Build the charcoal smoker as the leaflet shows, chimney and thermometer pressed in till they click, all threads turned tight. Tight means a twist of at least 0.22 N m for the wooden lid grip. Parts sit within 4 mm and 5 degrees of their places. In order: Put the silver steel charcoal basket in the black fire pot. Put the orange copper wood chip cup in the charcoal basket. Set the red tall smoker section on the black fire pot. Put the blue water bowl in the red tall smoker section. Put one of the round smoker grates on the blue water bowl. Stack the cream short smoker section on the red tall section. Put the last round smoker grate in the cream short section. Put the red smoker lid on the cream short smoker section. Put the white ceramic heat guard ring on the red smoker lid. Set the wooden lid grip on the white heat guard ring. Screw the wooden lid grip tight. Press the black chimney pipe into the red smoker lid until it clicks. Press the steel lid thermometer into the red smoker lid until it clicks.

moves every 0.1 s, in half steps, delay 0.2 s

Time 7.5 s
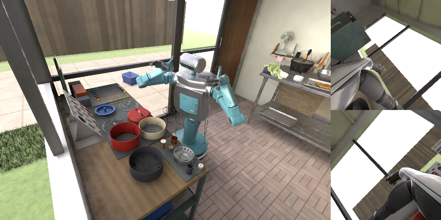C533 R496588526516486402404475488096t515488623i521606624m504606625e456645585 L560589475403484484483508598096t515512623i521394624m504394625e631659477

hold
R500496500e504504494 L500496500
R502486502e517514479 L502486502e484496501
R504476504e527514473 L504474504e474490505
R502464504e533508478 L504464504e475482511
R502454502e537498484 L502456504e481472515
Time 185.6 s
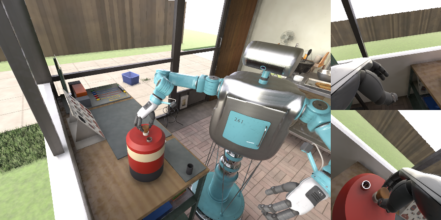C533 R482628406500600499412500452024t513527623i521567625m503566624e501594491 L581618315459584536566500575050t515486624i521421625m504421626e678616334

hold
hold
hold
hold
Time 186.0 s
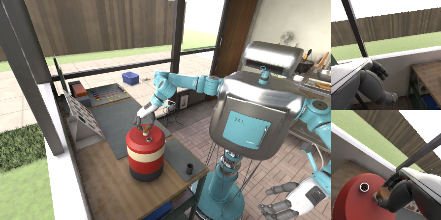C533 R482628406500600499405500469024t513527623i521567625m503566624e499595486 L581618315459584536566500575050t515486624i521421625m504421626e678616334

R498504502502500498500t507516496i499490497m501496499
R498502500500490498500t501500500i500499500m500499500
R498500500500460500500t500499500i500501500m500501500
R498500500500430500500t500499500i500502500m500502500
R500500502500416500500t500499500i500502500m500503500
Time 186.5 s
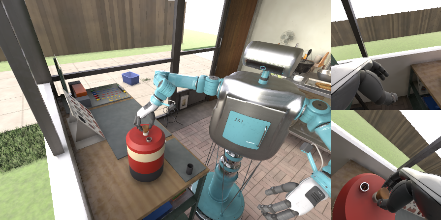C533 R482628406501600499407501463027t513525624i522568625m503567624e499595487 L581619315459584536566500575050t515486624i521421625m504421626e678616334

R498500502500412500500t500499500i500502500m500503500
R498498500498410500500t500494500i500505500m500505500
R498498500498410500500t501495500i500505500
R498500502498410500500t502497500i500503500m501502501
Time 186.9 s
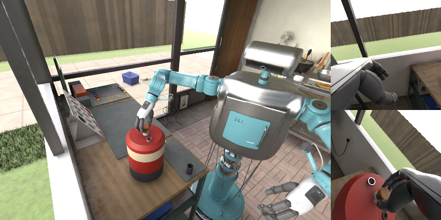C533 R482628406501600501445501416032t513523624i522571625m503570624e503594497 L581618315459584536566500575050t515486624i521421625m504421626e678616334

R498500500498416500500i499500500
R498500500498446500500
Ri500499500
R502500500
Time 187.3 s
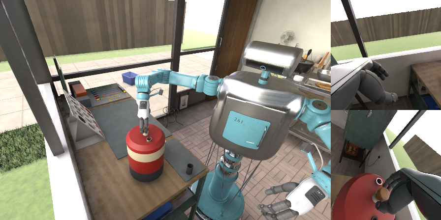C533 R482628406501600500503500400040t515519624i521574625m504573625e503595496 L581618315459584536566500575050t515486624i521421625m504421626e678616334

hold
hold
R498500502500504500500t500505500i500495500m500495500
R498500502500508500500t500510500i500490500
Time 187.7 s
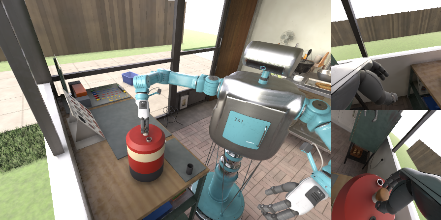C533 R482628406501600500507500400039t515519624i521574625m504573625e502595495 L581618315459584536566500575050t515486624i521421625m504421626e678616334

R498500502500510500500i500496500m500495500
R500502500500510500500t500503500i500501500m500495500
R500504500500510500500t501505499i499494499m500498499
R500506500500514500500t502520494i499483496m500494497
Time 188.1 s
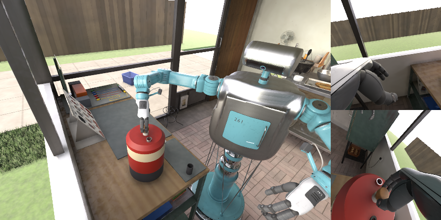C533 R482628407501600499501499400028t515525624i522570626m504568625e502595496 L581618315459584536566500575050t515486624i521421625m504421626e678616334

R500508500502536500500t503527491i499480494m500492497
R500508500502556500500t504530489i499479493m500492497
R500508500500542500500t507533487i499477492m500491497
R498506500500518500500t510536485i498475491m501489496
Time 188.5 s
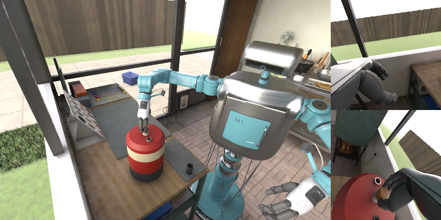C533 R482628406501600500488500401025t513527624i522568625m504566624e503595498 L581618315459584536566500575050t515486624i521421625m504421626e678616334

Rt512535485i497476491
Rt512533486i497477491m500490496
Rt513530488i498479492m500491497
R496508500500512500500t513527490i498482493m500493497
R498508500500534500500t513525491i497483494
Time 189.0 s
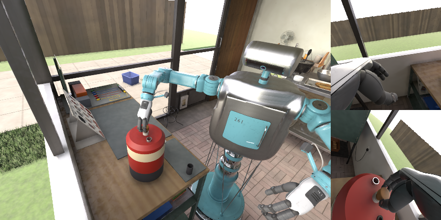C533 R482628406500600499469500405024t509528623i522567625m504566624e504594499 L581618315459584536566500575050t515486624i521421625m504421626e678616334

R498506502502538500500t513524492i497484495m500494498
Rt514525492
R498506500500508498500t513526491i498482494
Rt513526491
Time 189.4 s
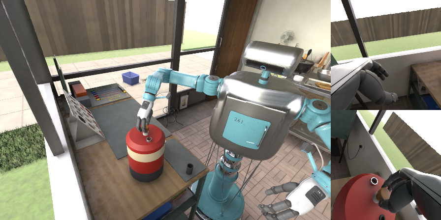C533 R482628406500600499454499411024t510527623i522567625m504566624e504594499 L581618315459584536566500575050t515486624i521421625m504421626e678616334

hold
R500506500502504500500
R500506500502522500500t513527490i498480493
R500506500502538500500m501496499
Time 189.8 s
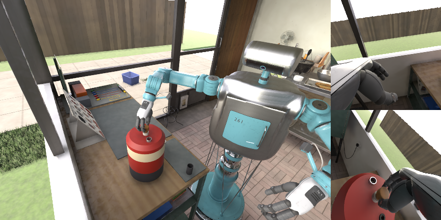C533 R482628407501600499452499412024t511527623i522567625m503564624e504594499 L581618315459584536566500575050t515486624i521421625m504421626e678616334

R500506498500532500500t514527490
Rm500499500
hold
R504504496t510525491i500481494m500498499
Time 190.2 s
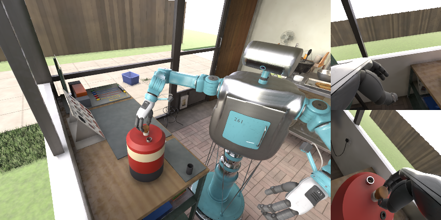C533 R481628407500600500438500422022t512528623i521568625m504562623e503595498 L581618315459584536566500575050t515486624i521421625m504421626e678616334

hold
R504502494500498498500t505512497i500490498m500499500
R506500494500494498500t500499500i499500500m500501501
R506498494500470500500i500501500m500502501
R506498494500434500500t501499500i500501500m500503501
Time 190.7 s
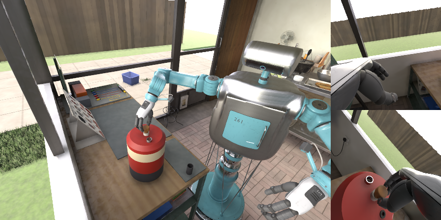C533 R481628407500600499436500423020t515528623i520568625m504560623e503595498 L581618315459584536566500575050t515486624i521421625m504421626e678616334

R504498498500408500500t501499500i500501500m500503500
R502498500500398500500t501498500i500502500m500503500
R500498500498418500500t501494500i500505499m500508500
R500498500498458500500i501505499m500510500
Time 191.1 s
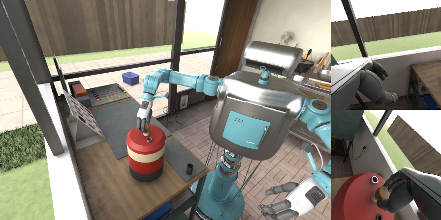C533 R482628407501600500472500404028t514525624i520571626m504565624e503595498 L581618315459584536566500575050t515486624i521421625m504421626e678616334

R500500500t500496501i501503500m501508501
Rt500499501i501499501m500503501
Rm500499501
hold
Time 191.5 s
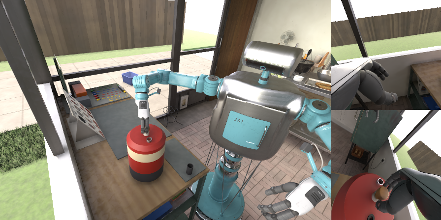C533 R482628406501600499509499400041t515520624i520576625m504574624e502595495 L581618315459584536566500575050t515486624i521421625m504421626e678616334

Rm500499500
R502500500500502500500t500505500i500493500m500495500
R504500498500506500500m500495500
R504500496500510500500t500505500i500493500m500495500
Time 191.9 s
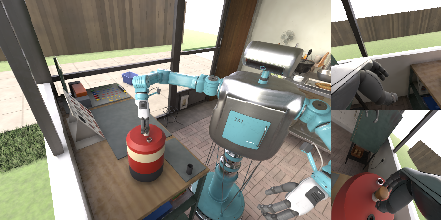C533 R482628406501600500508500400039t515520624i521574626m504573625e502595495 L581618315459584536566500575050t515486624i521421625m504421626e678616334

R502500498500510500500t500504500i500499499m500495500
R500502500500510500500t501506498i500494498m500498499
R500504500500510500500t502521494i500484496m500494498
R500506500500524500500t504534487i499475492m501490496
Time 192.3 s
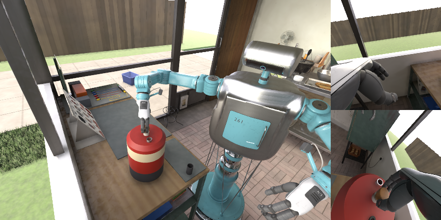C533 R482628406501600500502499400029t515524625i521569626m504567625e502595496 L581618315459584536566500575050t515486624i521421625m504421626e678616334

R500506500502550500500t505537484i499473489m501489495
R500506500500552500500t507538483i498473489m500489495
R500506500500530500500t509538484m500489496
Rt511536485i496475490
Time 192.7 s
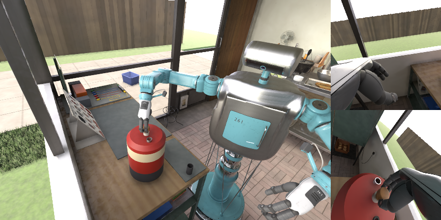C533 R482628406500600500483500401024t511527624i523566625m504565624e503595498 L581618315459584536566500575050t515486624i521421625m504421626e678616334

Rt513532488i497477492m501491497
Rt513529490i497480493m501492497
R500506500500504498500t513524492i496483494m500494498
R500506500500522498500t513522493i498484495m500495498
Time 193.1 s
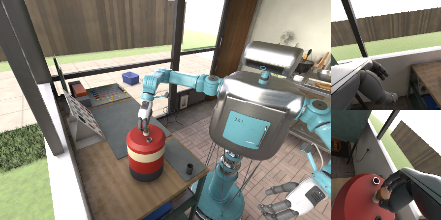C533 R483628406500600499470499404023t509527623i524566625m504565624e504595499 L581618315459584536566500575050t515486624i521421625m504421626e678616334

R500506500502538500500t514521494m500496499
R500506500502530500500t514520495i498485496
Rt514519495
Rm500499500
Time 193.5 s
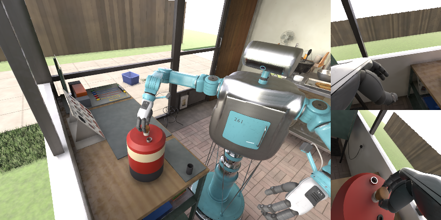C533 R482628406500600499455500411023t510527623i522567626m504563624e504595499 L581618315459584536566500575050t515486624i521421625m504421626e678616334

hold
Rt515520494i498483494
Rt508510498i499491498
R506506496500496500500t499500500i501500500m500499500
R506504496500474500500t500499500i500501500m500501500
R506502498502444498500t501499500i500502500m500502500
R502498498500440498500t502499500i500502500m500502500
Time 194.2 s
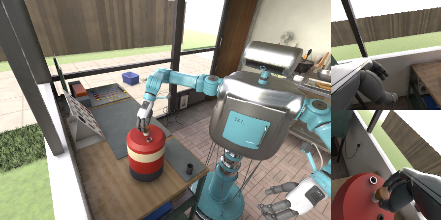C533 R482628406500600499454499411024t509526624i522568626m504563624e504595499 L581618315459584536566500575050t515486624i521421625m504421626e678616334

R500496498498460500500t501498500i500502500m500502500
R500494500t502494500i500505500m501507500
R500496500500496500500t504494500m501507500
Rt504497500i500502499
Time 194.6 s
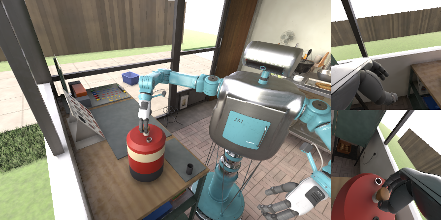C533 R483628406501600499488500401030t510523624i522571626m503567625e503595497 L581619315459584536566500575050t515486624i521421625m504421626e678616334

hold
Rt501501501
Rt501503500i499497500m500498500
R500502502500504500500t501508500i499492500m500492500
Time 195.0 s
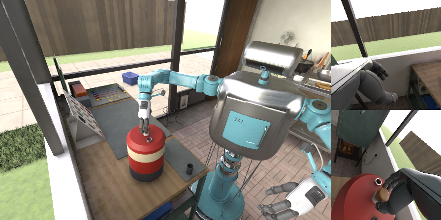C533 R483628406501600499489500401040t514519624i522574625m504574625e503595497 L581618315459584536566500575050t515486624i521421625m504421626e678616334

R500502502500506500500t501504500i500499500m500499500
R500500500500502500500t502516497i500492498m500496499
R500500500500496500500t500498500i501500500m500497500
R500498500i500501501
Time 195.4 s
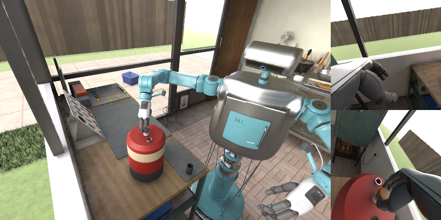C533 R483628406501600499487500401031t515524624i521570625m504570625e503595498 L581618315459584536566500575050t515486624i521421625m504421626e678616334

R500496500500498500500t500504499i500498500m500501500
R500492500t502521495i499488497m500496498
R500490500t503531490i499481494m500492497
R498490500500496500500t502524493i499484495m500493498
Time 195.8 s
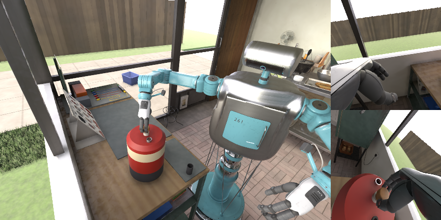C533 R483627406501600500489500401028t515525624i521569625m504568625e503595497 L581619315459584536566500575050t515486624i521421625m504421626e678616334

R498492502500494500500t502525491i499481494m500492497
R498494502500492500500t503529489i499479493m501490497
R498496504500492500500t504532486i499477492m501489496
R500500502t504534485i499476491
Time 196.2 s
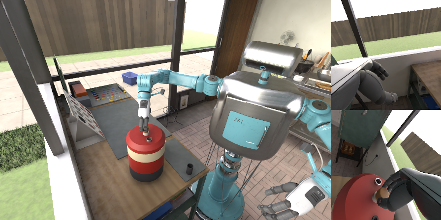C533 R482626406501600500492500400025t515528624i521569625m504567625e503595497 L581619315459584536566500575050t515486624i521421625m504421626e678616334

R500504500
R502506500
R500506500t504532486i499477491
R500506500t503530487i499478492m500490496
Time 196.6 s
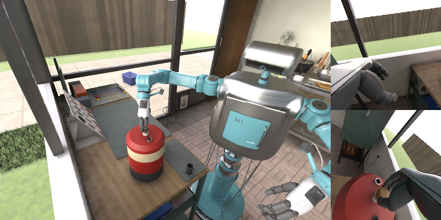C533 R482627407501600500495500400024t515529624i521569625m504567625e503595497 L581618315459584536566500575050t515486624i521421625m504421626e678616334

Rt503529488
Ri498479493
Rt503529489m501491497
hold
R500504502
R500502502
R500498502
R500494502
R500492502
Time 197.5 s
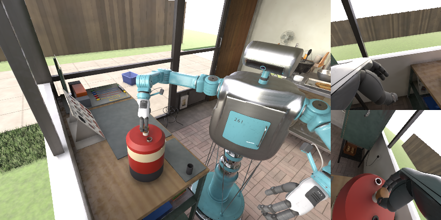C533 R482627407501600500495500400024t515529624i521569625m504567625e503595497 L581619315459584536566500575050t515486624i521421625m504421626e678616334

hold
R500494502
hold
R502498502
R502502502
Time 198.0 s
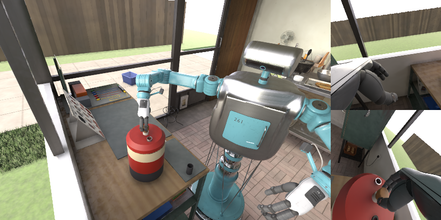C533 R482627407501600500495500400025t515528624i521569625m504567625e503595497 L581619315459584536566500575050t515486624i521421625m504421626e678616334

R502504502
R500506502
R498506502t503528489i500480493
hold
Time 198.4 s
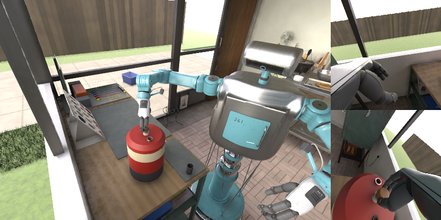C533 R482627407501600500495500400025t515529624i521569625m504567625e503595497 L581618315459584536566500575050t515486624i521421625m504421626e678616334

R500506502
R500506502t502529488i499479493
hold
Rt502523492i498483495m500492497 L500502502t500502500i500498500m500498500
R500506502500496500500t500508498i499494499m500497499 L503508512500496500500t500503500i500497500m500497500
R500506502500492500500t500499500i500501500m500501500 L507518522500492500500
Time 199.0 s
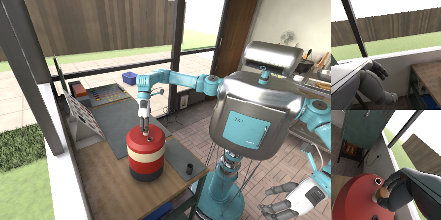C533 R482627407501600499495499400024t515529624i523569625m504567625e503595498 L581619315459584536566500575050t515486624i521421625m504421626e678616334

R500506502502490500500t500499500m500501500 L509530528500490500500
R500502502502490500500t500498500i500501500m500502500 L509542528500490500500
R500480500t500498500i500501500m500502500 L508552530500488500500
R500458500t500493500i500505500m500505500 L510558533500486500500
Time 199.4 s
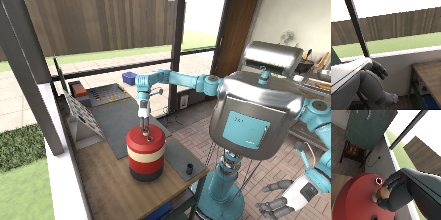C533 R482627407500600500500500400029t515527624i522571625m504569625e503595497 L583623320457584533561500579055t515488624i521418625m504418625e681619335

R502454498500508496500t500488500i499511499m500511500 L510560535500486500500
R504462496498520492500t500488501i499510500 L510562533500486500500
R504472492499528490500i499504500 L510564533500486498500
R506476492499534488500 L510562533500486498500
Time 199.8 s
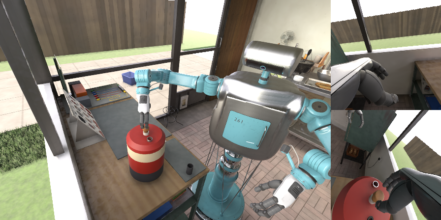C533 R482621407501600500500500400041t515520624i522577625m504575625e502595495 L584634325454584529554501584056t515489624i521418625m504418625e686626338

R509478488499536486500t500499500 L510562533500486500500
R511480487497538486500 L508564532500486500500
R513482485497538488500 L508564532500486500500
R513484487495538488500 L508562532500486500500
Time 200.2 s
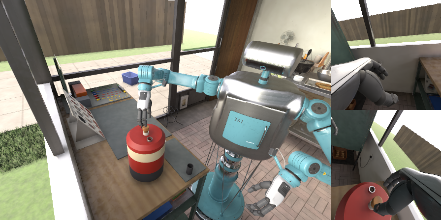C533 R484615405511599497473500404054t515512625i521581625m504581625e502594494 L587649333451584523544501590056t515489624i521418625m504418625e690634343

R515484485495538488500 L510562533500486500500e513532527
R515486485493538490500 L510564533500486500500
R515488485493536490500 L510564531500486500500
R517488485493536490500 L508564530500486498500
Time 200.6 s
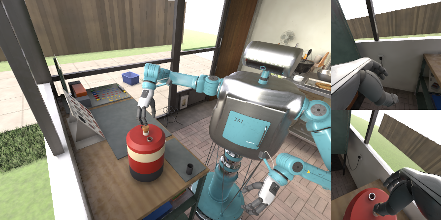C533 R487611402518598489447500415054t515513625i521581625m504581625e502594494 L589662339449584518534501594056t515489624i521418625m504418625e692642349

R517488483491538489500e496494494 L509564528500488498500
R517488483491538489500e496494494 L507560524500488500500
R519488485490538491500e495494490 L507554522500488500500
R519490485488538491500 L505546518500490500500
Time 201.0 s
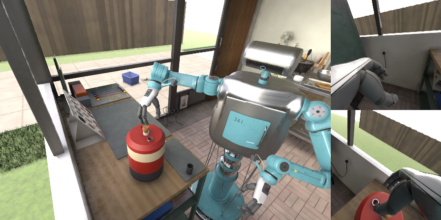C533 R491609398521595477426500432054t515513625i521581625m504581625e501594492 L590676345448584513525500597056t515489624i521418625m504418625e694650356

R517490483488538493500 L503538512500492500500
R519492483488536493500 L502528506500494500500
R521492483488536493500 L502516504
R521494483488538495500 L500506502
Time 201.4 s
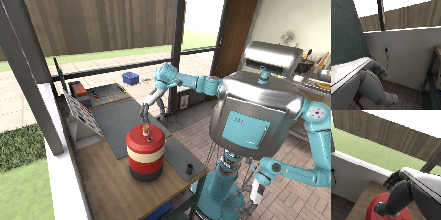C533 R495606394518592465411500455054t515513625i521581625m504581625e500593489 L591685349447584510518500598056t515489624i521418625m504418625e694655363

R519500483488538497500
R517508485486538497500
R517512487486538497500
R517512489488534497500
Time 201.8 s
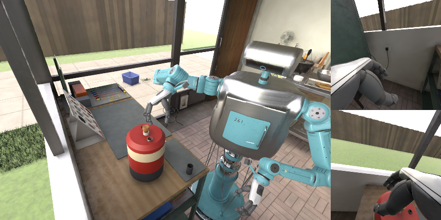C533 R498605390509588452402500481054t515513625i521581625m504581625e499593483 L591686349446584509518500598056t515489624i521418625m504418625e694656364

R510508493492522498500
hold
hold
R500500500
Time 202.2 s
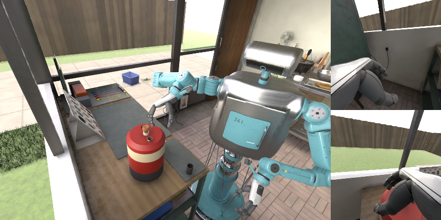C533 R501607388500583445400501501054t515513625i521581625m504581625e498594476 L591686349446584509518500598056t515489624i521418625m504418625e694656364

hold
B498496495
B492487482
B483474465
B475464450
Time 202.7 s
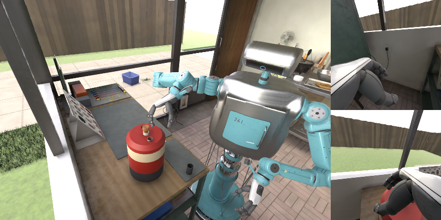C533 R501607388500584445400501501054t515513625i521581625m504581625e497594477 L591686349446584509518500598056t515489624i521418625m504418625e694656364

B471458441
B470457439
L502500498 B473461445
B479470458
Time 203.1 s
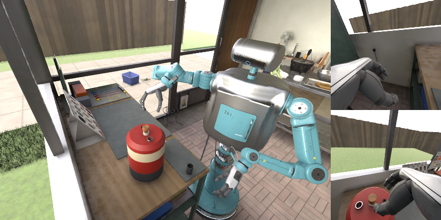C533 R486607424492584446401501516054t515513625i521581625m504581625e496594511 L570686372448584517532500595056t515489624i521418625m504418625e674656372

B488482475
hold
L502502494502500500500
hold
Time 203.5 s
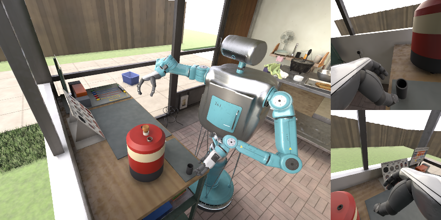C533 R477607460485583446404501528054t515513625i521581625m504581625e499594544 L554686397451584523544501590056t515489624i521418625m504418625e657656383

hold
hold
hold
hold
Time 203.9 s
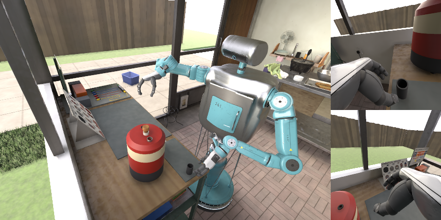C533 R478607458485584447404501528054t515513625i521581625m504581625e498594543 L554686396451584524544500590056t515489624i521418625m504418625e657656382

hold
L498500500
hold
L500500500
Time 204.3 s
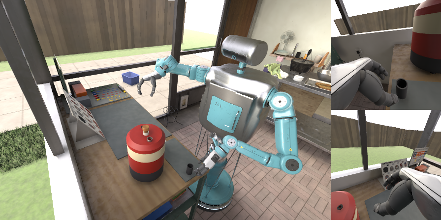C533 R478607458485584447404501528054t515513625i521581625m504581625e498594543 L554686396451584524544500590056t515489624i521418625m504418625e657656382

L487504509
L473512519
L467522520
L473530515
